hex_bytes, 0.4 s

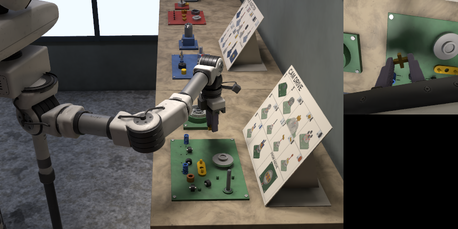R 133 766 1298, 6 100 3, 36 0 -93, 28. Base. Camera 1734, 0 49 87, 100 1 0

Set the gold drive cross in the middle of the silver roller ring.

8DD3A38188347FA55ED0D800800800
